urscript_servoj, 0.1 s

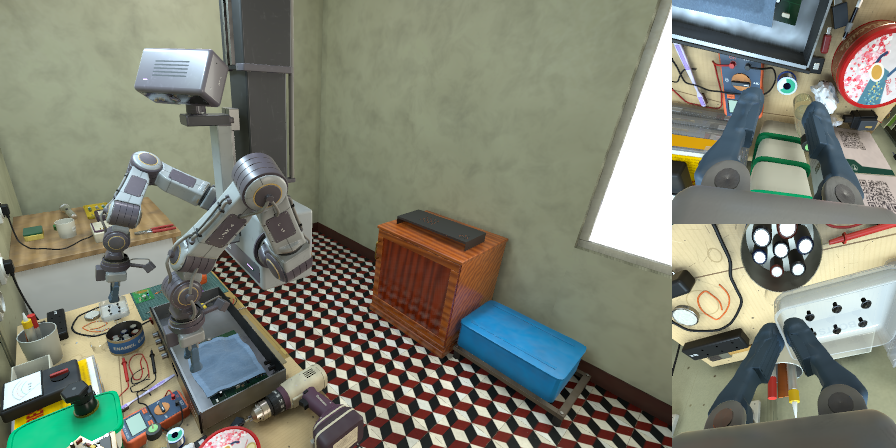R joints 127 26 53 112 58 -11 -7, 401 -150 172, 21 0 -98, 0 100 0, 1. L joints 161 19 11 136 24 -26 -6, 290 236 191, 0 0 -100, 0 100 0, 32. Torso joints 387. Base. Camera 405 873 758, -57 -73 -38, -80 60 4
servoj([2.2124, 0.4464, 0.9261, 1.9588, 1.0182, -0.1968, -0.1297]) # right
rq_move(250) # right
servoj([2.8161, 0.3353, 0.2003, 2.3739, 0.4257, -0.4569, -0.1063]) # left
rq_move(142) # left
set_torso([0.387])
set_base([0.000, 0.000, 0.0000])

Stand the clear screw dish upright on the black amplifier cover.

servoj([2.2137, 0.4503, 0.9253, 1.9634, 1.0182, -0.1953, -0.1298]) # right
rq_move(255) # right
servoj([2.8160, 0.3348, 0.2028, 2.3772, 0.4250, -0.4549, -0.1025]) # left
set_base([-0.009, -0.011, -0.0463])
